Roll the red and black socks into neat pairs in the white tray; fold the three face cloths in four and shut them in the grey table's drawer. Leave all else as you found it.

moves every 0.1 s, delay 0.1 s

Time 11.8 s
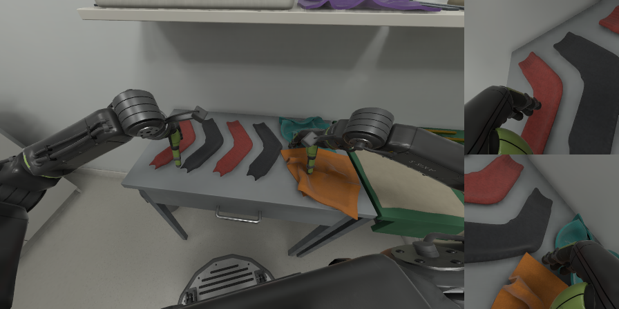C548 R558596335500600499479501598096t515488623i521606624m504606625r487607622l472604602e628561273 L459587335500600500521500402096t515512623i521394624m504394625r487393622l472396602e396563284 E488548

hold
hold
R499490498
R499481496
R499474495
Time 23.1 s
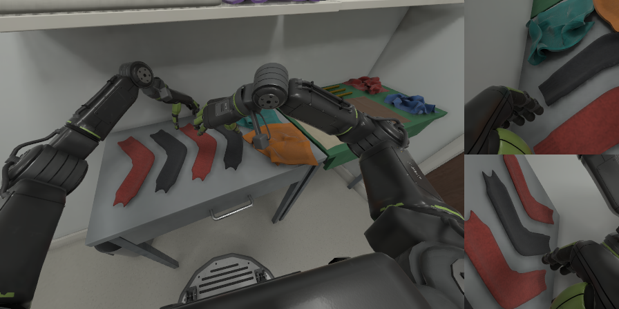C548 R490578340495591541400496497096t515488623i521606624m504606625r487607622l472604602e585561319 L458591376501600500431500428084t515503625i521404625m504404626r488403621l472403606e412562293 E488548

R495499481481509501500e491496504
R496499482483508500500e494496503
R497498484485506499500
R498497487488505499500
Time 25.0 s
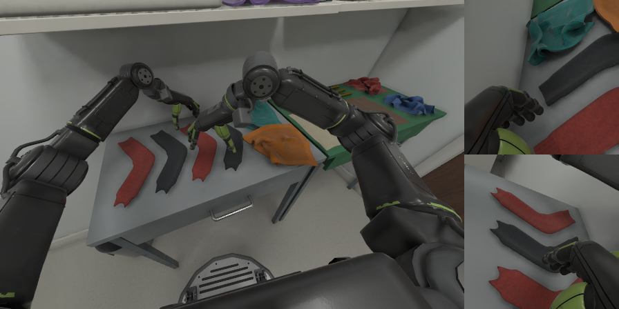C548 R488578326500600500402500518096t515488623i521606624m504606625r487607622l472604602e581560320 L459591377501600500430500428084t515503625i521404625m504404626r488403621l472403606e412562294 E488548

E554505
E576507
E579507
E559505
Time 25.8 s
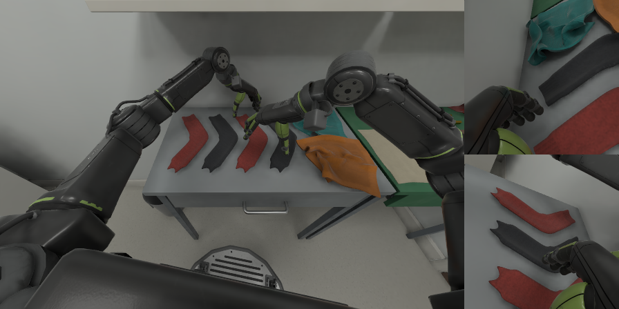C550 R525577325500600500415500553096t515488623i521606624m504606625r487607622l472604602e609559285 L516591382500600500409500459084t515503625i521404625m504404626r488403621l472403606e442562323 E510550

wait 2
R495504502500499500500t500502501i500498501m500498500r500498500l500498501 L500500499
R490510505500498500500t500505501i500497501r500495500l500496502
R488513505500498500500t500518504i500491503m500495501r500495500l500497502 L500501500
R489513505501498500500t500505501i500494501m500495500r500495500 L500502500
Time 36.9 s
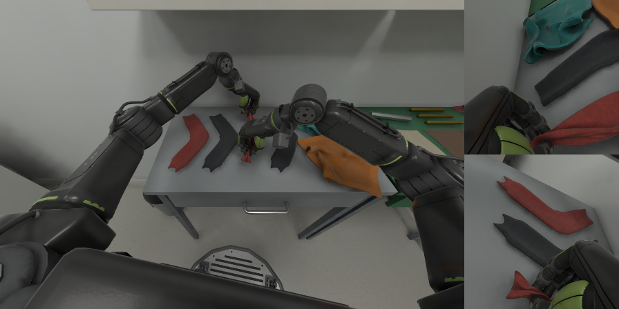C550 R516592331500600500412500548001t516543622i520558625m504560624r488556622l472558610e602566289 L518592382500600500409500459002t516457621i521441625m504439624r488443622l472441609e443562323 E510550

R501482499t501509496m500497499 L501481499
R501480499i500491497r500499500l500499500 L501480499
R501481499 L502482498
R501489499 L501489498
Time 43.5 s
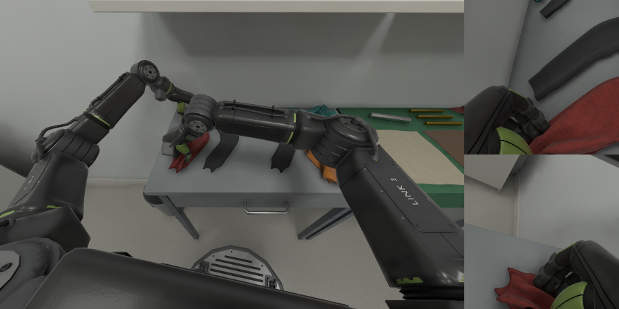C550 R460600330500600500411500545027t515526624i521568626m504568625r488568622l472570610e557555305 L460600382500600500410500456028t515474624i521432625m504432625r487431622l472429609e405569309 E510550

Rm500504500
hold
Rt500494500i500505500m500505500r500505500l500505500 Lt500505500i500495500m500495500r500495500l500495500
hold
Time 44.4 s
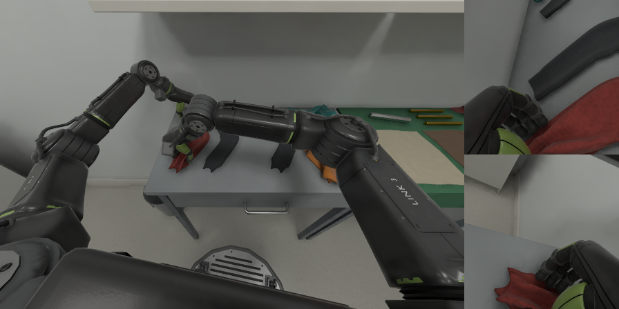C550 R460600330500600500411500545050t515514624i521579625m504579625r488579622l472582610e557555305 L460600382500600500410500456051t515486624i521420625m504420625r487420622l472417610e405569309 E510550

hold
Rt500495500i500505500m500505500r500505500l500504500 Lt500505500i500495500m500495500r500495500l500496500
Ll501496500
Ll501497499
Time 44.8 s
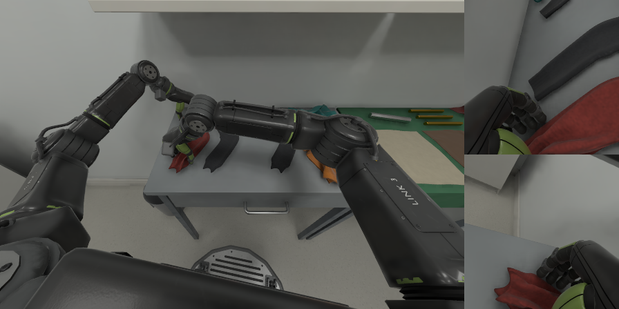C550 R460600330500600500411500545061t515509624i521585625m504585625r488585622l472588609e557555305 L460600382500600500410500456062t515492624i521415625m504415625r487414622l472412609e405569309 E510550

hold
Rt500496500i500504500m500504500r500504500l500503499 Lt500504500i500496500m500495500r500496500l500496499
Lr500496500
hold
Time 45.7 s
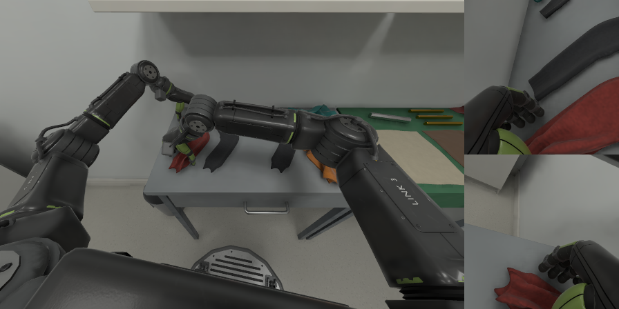C550 R460600330500600500411500545080t515499624i521595626m504595625r488595621l472594608e557555305 L460600382500600500410500456082t515502624i521405625m504405625r487404622l473406607e405569309 E510550

Rt500498500i500503500m500503500r500502499l500502499 Lt500502500i500498500m500498500r500498500l500496498
hold
Ri500502500
Rl500502499 Ll499497499
Rt500499500r500501500l500503499 Lt500501500i500499500m500499500r500499500l499496498
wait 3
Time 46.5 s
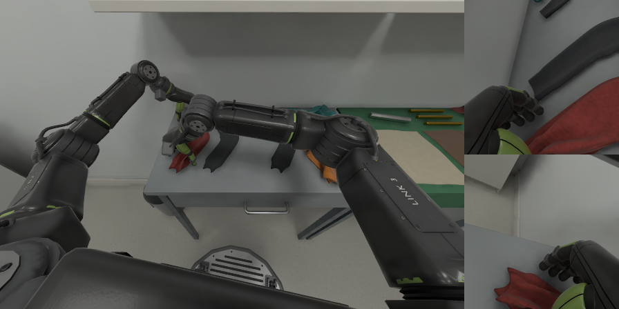C550 R460600330500600500411500545081t515498624i521595626m504595625r487596621l472596606e557555305 L460600382500600500410500456084t515503624i521404625m504404625r487403622l473406607e405569309 E510550

hold
R501497499 L500497499
R501495499 L500495499
R501491499 L501491499
R501488498 L501488499
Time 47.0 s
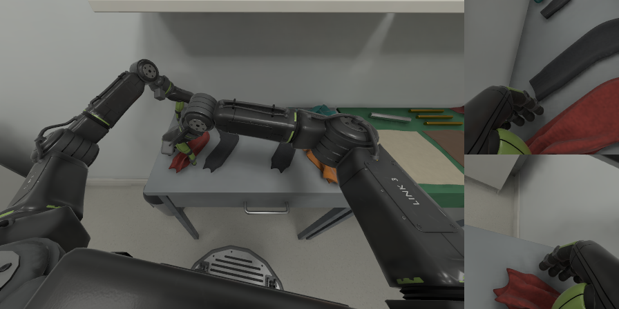C550 R460598330500600500411500545081t515498624i521595626m504595625r487596621l472596606e557554305 L460598382500600500410500456084t515503624i521404625m504404625r487403622l473406607e406568309 E510550

R501486498e498484500 L501485499e501497501
R500485499e498478500 L501484499e500492502
R500483499e499481499 L501484499
R501484499e499488499 L500484499500499500500
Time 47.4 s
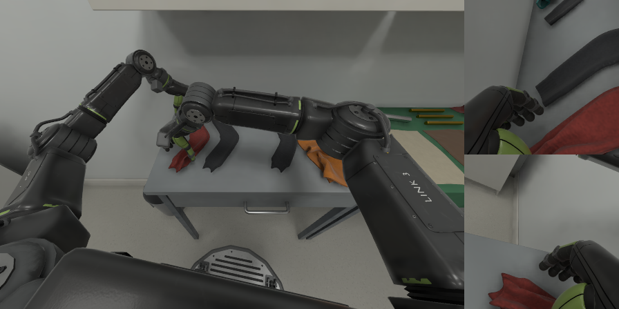C550 R460591330500600500411500545081t515498624i521595626m504595625r487596621l472596606e557546305 L460591382500600500410500456084t515503624i521404625m504404625r487403622l473406607e406564310 E510550

R501490499e498497500 L501490498
L501495499
hold
hold
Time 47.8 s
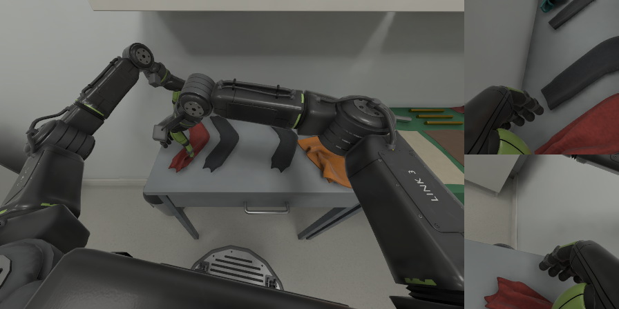C550 R460590330500600500411500545081t515498624i521595626m504595625r487596621l472596606e556545305 L460590382501600500411500455084t515503624i521404625m504404625r487403622l473406607e406563310 E510550

R518497499 L519497499
R535495499 L537495499500501500500
R543495500500501500500 L545494499
R541496499 L543495499500501501500
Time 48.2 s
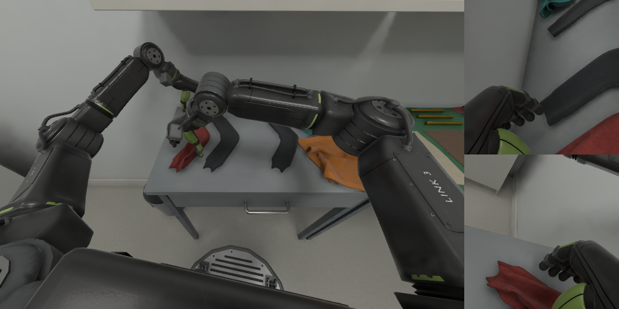C550 R471588331500600500411500546081t515498624i521595626m504595625r487596621l472596606e568546304 L472588382500600499410500456084t515503624i521404625m504404625r487403622l473406607e412563314 E510550

R538496499e534498493 L540496499501501500500
R536497499500501499500 L538496499
R536497499 L538497499500501500500
R536497499 L538497499
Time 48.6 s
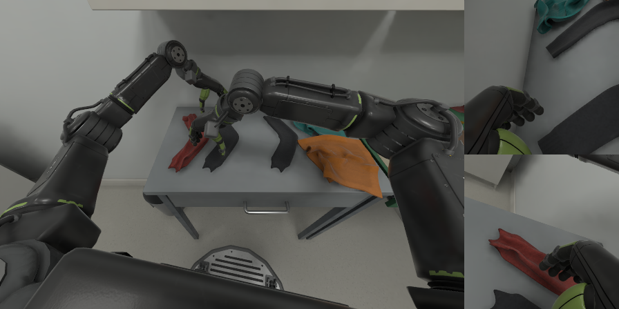C550 R487587331500600500412500547081t515498624i521595626m504595625r487596621l472596606e582545301 L489587382500600500409500458084t515503624i521404625m504404625r487403622l473406607e422562318 E510550

R536498499 L537498499e524494508
R534499499500501500500 L535498499
R533499499 L534498499501501499500
R532499499 L533499499
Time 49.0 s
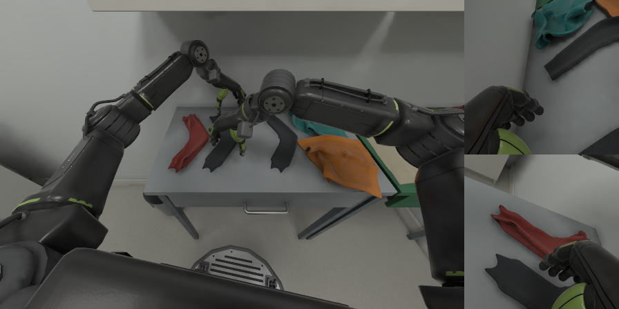C550 R503587331500600500412500547081t515498624i521595626m504595625r487596621l472596606e595547295 L506587382500600500409500459084t515503624i521404625m504404625r487403622l473406607e432561322 E510550

R530498499 L532498499500501500500
R529499499500501500500 L531498499
R528500500e521500485 L529499499
R528500499 L528500499
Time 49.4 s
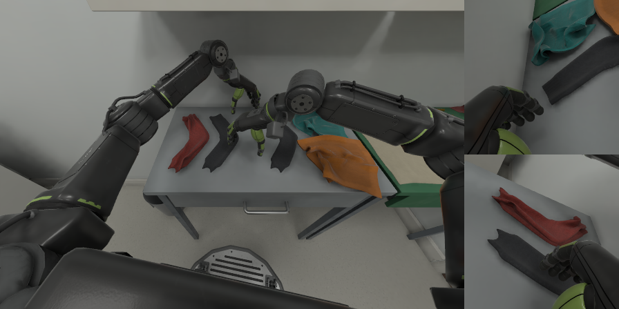C550 R516587331500600500412500548081t515498624i521595626m504595625r487596621l472596606e604548289 L519587382500600499409500459084t515503624i521404625m504404625r487403622l473406607e444559323 E510550

R526500499 L527501499
R526502499 L526502499501501500500
R525504500500501500500 L525503499
R524504499 L525504499
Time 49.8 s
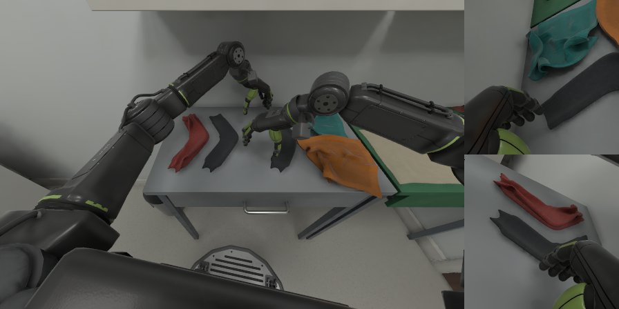C550 R526588331500600500413500549081t515498624i521595626m504595625r487596621l472596606e612550282 L529588382500600500408500460084t515503624i521404625m504404625r487403622l473406607e454558323 E510550

R523505499 L524505499
R522505499 L523505499
R521505500 L522505499
R521506499 L521506499500501500500e524492494
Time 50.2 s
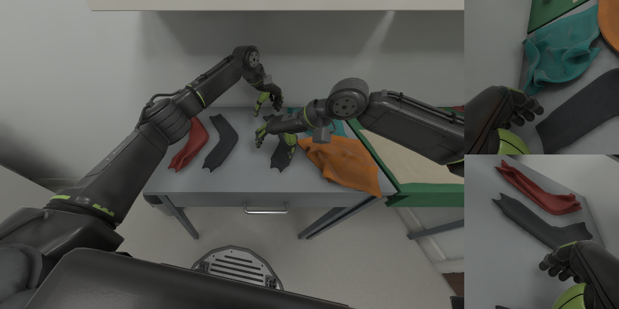C550 R536591331500600500413499549081t515498624i521595626m504595625r487596621l472596606e617552276 L539591382500600500408500460084t515503624i521404625m504404625r487403622l473406607e465557322 E510550

R520507499500501499500 L519507499e524489495
R517507500 L516506499e521491494
R509504500 L509503499
hold
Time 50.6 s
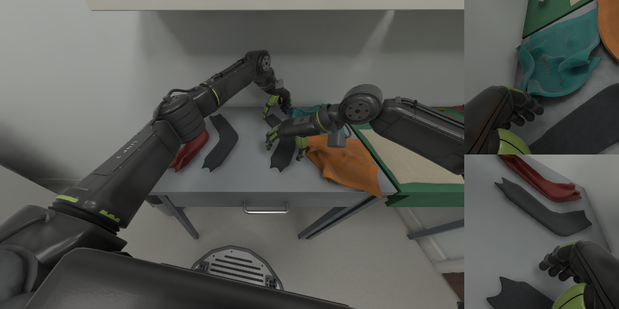C550 R543594331500600500413500550081t515498624i521595626m504595625r487596621l472596606e620554271 L546594382500600500408499461084t515503624i521404625m504404625r487403622l473406607e473553320 E510550

L499499499
hold
hold
hold
L498499499
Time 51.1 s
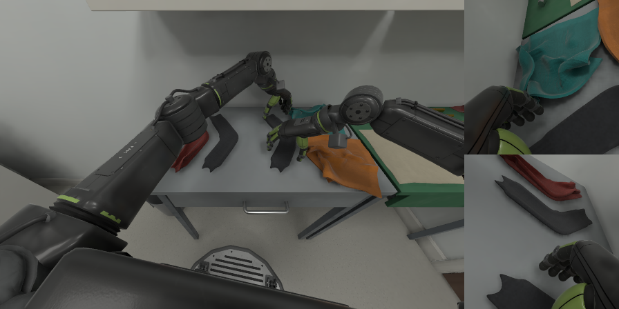C550 R543594331500600500413500550081t515498624i521595626m504595625r487596621l472596606e621554271 L546594382500600500408500461084t515503624i521404625m504404625r487403622l473406607e473553320 E510550

R498499499
hold
hold
hold
R499504499 L498503499
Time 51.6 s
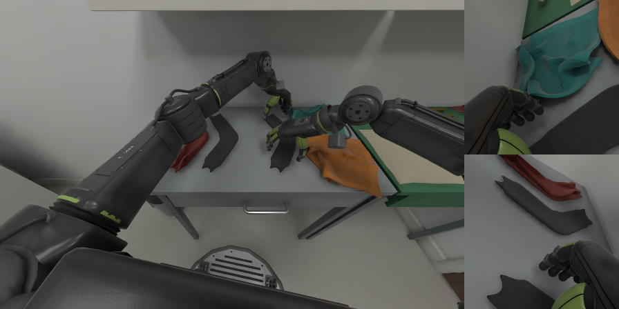C550 R543594331500600500413500550081t515498624i521595626m504595625r487596621l472596606e621554272 L546594382500600500408500461084t515503624i521404625m504404625r487403622l473406607e473553320 E510550

R499509499 L498508499
R499510499 L499510499
R499509500500500500500 L499509499e498502499
R499508500 L499507498e499500501
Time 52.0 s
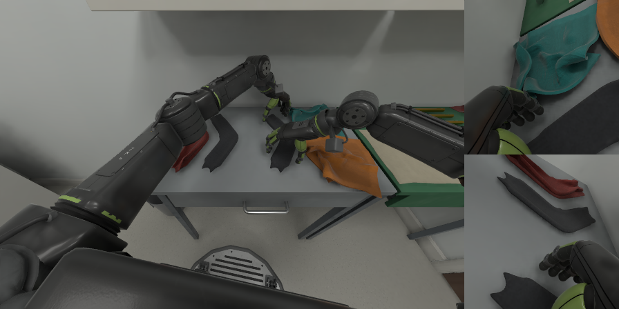C550 R543598331500600500413500550081t515498624i521595626m504595625r487596621l472596606e621556271 L546598382500600500408500461084t515503624i521404625m504404625r487403622l473406607e472555320 E510550

R499507500 L498506499e499500500
R499505499 L499505499
R499504499 L499503499
R499503499 L499502498
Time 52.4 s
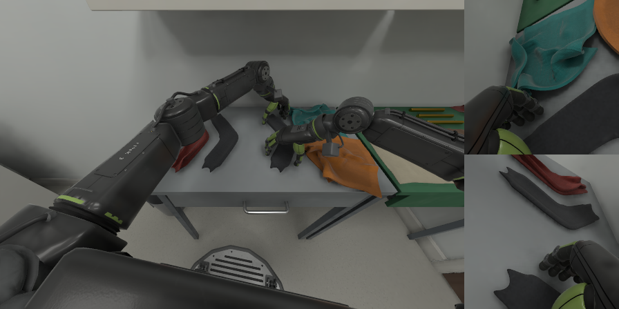C550 R543601331500600500413500550081t515498624i521595626m504595625r487596621l472596606e621557271 L546601382500600500408500461084t515503624i521404625m504404625r487403622l473406607e472555320 E510550

R499502499 L499501499
hold
L499499499
hold
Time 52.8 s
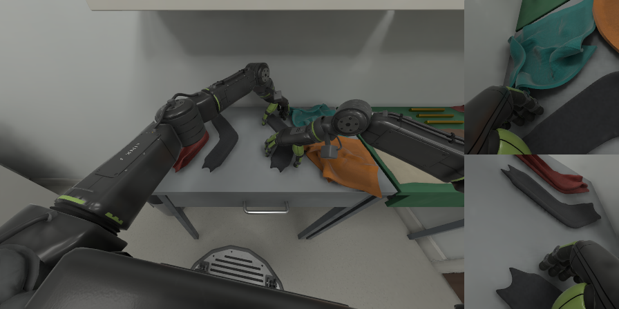C550 R543602331500600500413500550081t515498624i521595626m504595625r487596621l472596606e621558271 L546601382500600500408500461084t515503624i521404625m504404625r487403622l473406607e472556320 E510550

Rt500504500i500499500m500499500r500497500l500498501 Lt500495501i500503501m500502501r500503500l499499500
R499499500t500508501i500497500m500498500 Lt500491501i500505501m500503500
Rt500503500i500499500m500499500 L499499499t500496500i500502500m500501500r500502500
Rt500499500i500499500m500499500 Lt500495500i500503500m500501500
R499499499 Lt500504499i500499499
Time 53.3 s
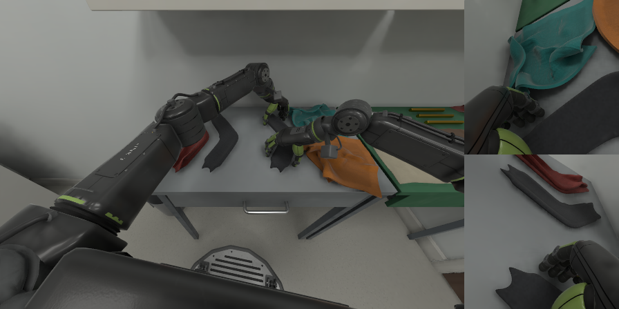C550 R543602331500600500413500550076t515502625i521593626m504594625r488593621l472595607e621558271 L546602383500600500408500461074t515496625i521408626m504406625r487406622l472405607e472556320 E510550

Rt500499500i500501500r500498500l500498501 Lt500501500i500499500r500502500l500502501
Rt500505500i500498500m500499500 Li500501500m500503500
Rt500502500m500497500 Lr500502500
Rt500503500m500498500 Lm500503500
Ri500497500m500496500r500497500l500498501 Lt500497500i500503500m500504500r500503500l501502501
Rt500503500i500498500m500499500 Lt500496500i500501500m500501500
Rt500501500i500498500m500497500 Lt500491500i500504500m500502500
Rt500504500i500498500m500499500 Lt500488500i500506500m500503500r500501500
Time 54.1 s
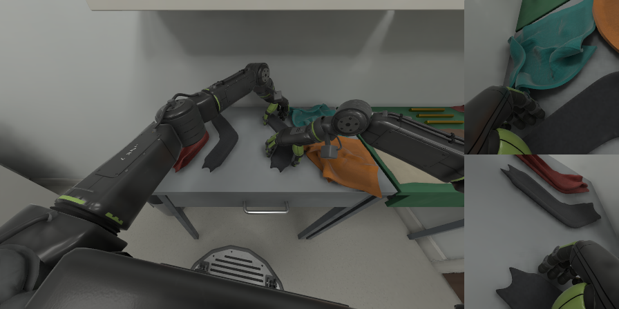C550 R543602331500600500413500550068t515506625i521589625m504590625r488589621l472591609e621558271 L546602382500600500408500461068t515493625i521411626m504411625r487410622l473409609e472556320 E510550

Rt500502500i500497500m500496500r500498500l500497501 Lt500493500i500505500r500503500l500502501
Rt500503500i500498500m500499500 Lt500492500i500506500m500506500r500509500l500508501
Rt499500500i500498500m500498500 Lt500507500i500499500m500501500r500502500l500502500
Rt500504500i500498500 Lt500509500
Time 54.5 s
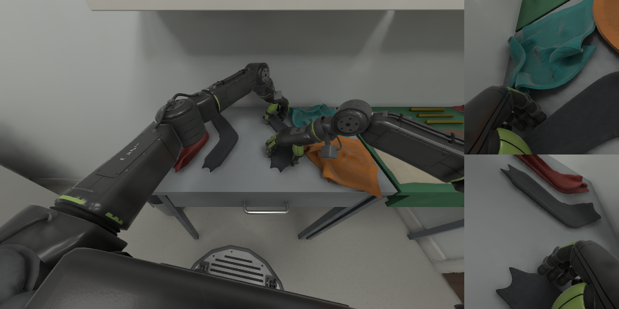C550 R543602331500600500413500550064t515508625i521587625m504587625r488587621l472588610e621558271 L546602382500600500408500461054t515485625i521417626m504415625r487416622l473415610e472556320 E510550

Rt500499500i501500500 Lt500511499r500497500
Rt500499500i500499500m500499500 Lt500504499
Rt500499500r500496500l501497500 Lr500503500l499499499
Rt500505500i500497500m500499500r500494500l501495500 Lt500494500i500503500m500502500r500506500l499503499
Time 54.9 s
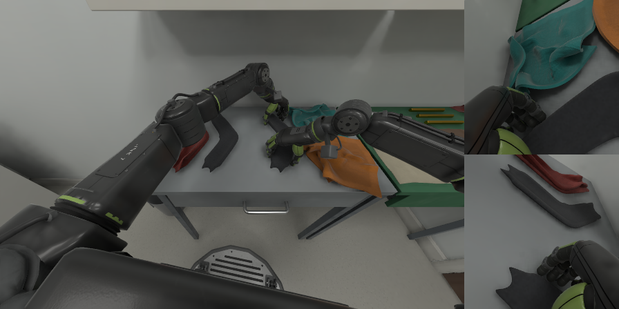C550 R543602331500600500413500550063t515508625i521586625m504586625r488587621l472588610e621558271 L546602382500600500408500461065t515495624i521414626m504414625r487413622l474415610e472556320 E510550

Rt501510500i500495500m500498500 Lt500489500i500505500m500503500r500506500
Rt500501500i500499500m500499500r500496500l500497499 Lt500487500i500507500m500505500r500505500l499502498
Rt500504500i500496500m500496500r500496500l499497499 Lt500500501i500499500m500501500r500497500l499495499
Rt500506499i500495500m500495500r500495500l499496500 Lt500505500r500496500l500496500
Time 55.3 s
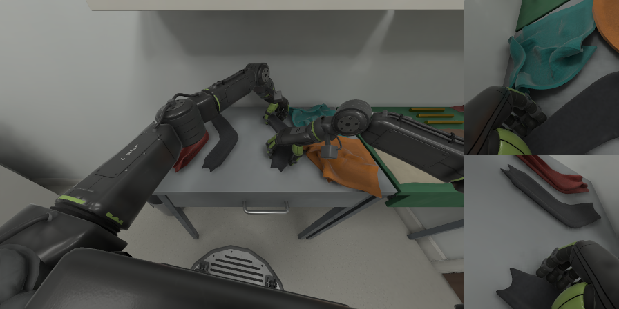C550 R543602331500600500413500550055t515514625i521582625m504585625r488581621l473582609e621558271 L546601382500600500408500461050t515484624i521420626m504418625r487420622l473419609e472556320 E510550

Rt500505500i500496500m500496500
Ri500497500m500497500r500496500l500496500 Ll500499500
Rt500501500i500498500m500497500r500496500l500496500 Lt500499500r500505500l500504500
Rt500499500i500499500m500498500r500499500l500499500 Lt500493500i500503500m500501500r500506500l500505500
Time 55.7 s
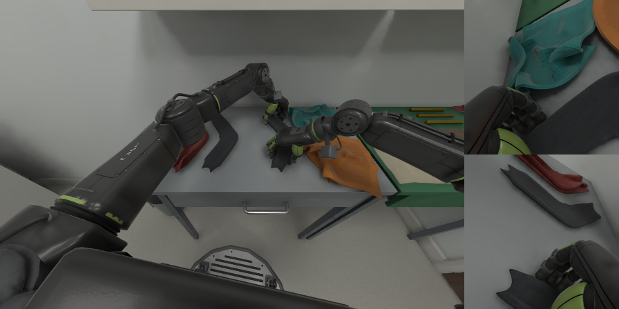C550 R543602331500600500413500550045t515518625i521578626m504580625r488575621l472577609e621558271 L546602382500600500408500461059t515490624i521416626m504417625r487416622l472414609e472556320 E510550

Rt500496500i500502500m500501500r500504500l500504500 Lt500489500i500505500m500503500l500505500
Rt500494500i500504500m500503500r500507500l501506500 Lt501488499i500507500
Rr500506500l501506500 Lt501491499i500506500m500504500r500503500l500503500
Lm500504500r500505500l500504500
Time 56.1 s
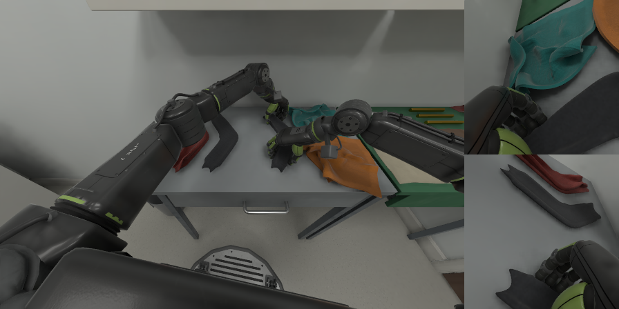C550 R543602331500600500413500550050t515515624i521580626m504580625r488579621l472581609e621558271 L546601383500600500408500461044t516479624i521421626m504419625r487422622l472420609e472556320 E510550

Rt500501500i500499500m500498500r500499500l500499500 Lt500499500i500503500m500504500l500504500
Lt499502501i500501500m500502500r500502500l500501500
Lt499506501i500499500m500499500r500497500l500497500
Ri500499500 Lt499508501i500497500r500495500l500495500
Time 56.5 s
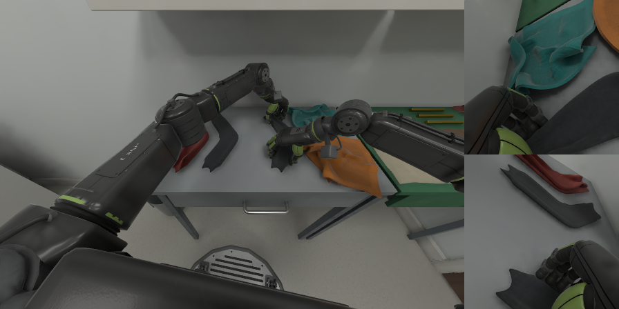C550 R543602331500600500413500550050t515515624i521580626m504579625r488579621l473581609e621558271 L546601382500600500408500461039t516477624i521424626m504423625r487426622l472423609e472556320 E510550

hold
Lt500504500i500497500
Lr500499500
hold
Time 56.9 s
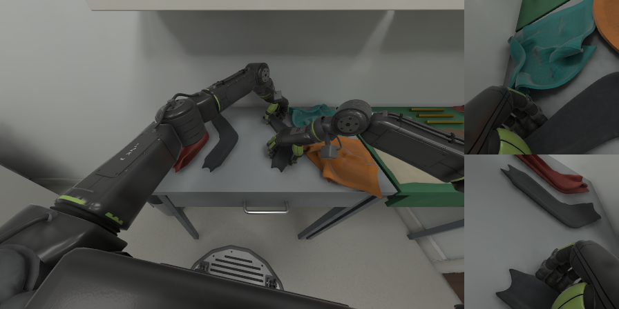C550 R543602331500600500413500550049t515515624i521579626m504579625r488579621l473581609e621558271 L546602382500600500408500461049t515485624i521421625m504421625r487421622l472419609e472556320 E510550

Rt500501500r500495500l500496500 Lt500498500i500500499r500504500l500504500
Rt500505500i500497500m500499500r500494500l500495500 Lt500494500i500503500m500501500r500506500l500506500
Rt500510499i500495500m500497500l500495500 Lt501489499i500505500m500502500
Rt500512498i500493499m500496499r500497500l500497500 Lt501488498i500506499m500503499
Rt500511498i500493499m500495499r500497500l500497500 Lt501490498i500506499m500504499r500503500l500503500
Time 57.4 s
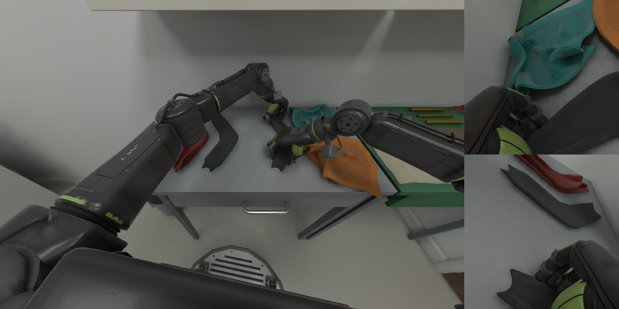C550 R543602331500600500413500550034t515525623i521573625m504576625r488573621l473575609e621558271 L546602382500600500408500461034t516474623i521426625m504424625r487427622l472425609e472556320 E510550

Rt500508499i500494499m500495499r500496500l500496500 Lt500493499i500506500m500505500r500503500l500503500
Rm500496500r500496500l500496500 Li500504500r500503500l500503500
Rt500504500i500496500m500496500r500496500l500496500 Lt500496500i500504500m500504500r500503500l500503500
Rm500497500r500496500l500496500 Lt500496500i500504500m500504500r500504500l500504500
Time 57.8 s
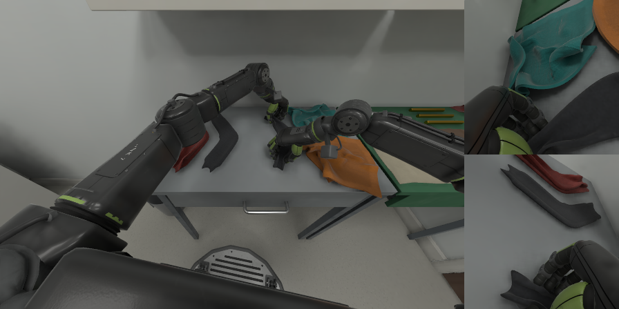C550 R543602331500600500413500550024t516531623i521568624m504571624r488569621l472571609e621558271 L546602382500600500408500461024t516469623i521431625m504428625r487430622l472428609e472556320 E510550

Rt500504499i500496500m500496500r500496500l500496500 Lt500496499r500504500l500504500
Rt500504499i500496499r500496500l500496500 Lt500496500i500503500m500503500r500504500l500504500
Rt500504499m500497500 Lt500496499i500504499m500504499r500504500l500504500
Ri500497500m500497500r500498500l500497500
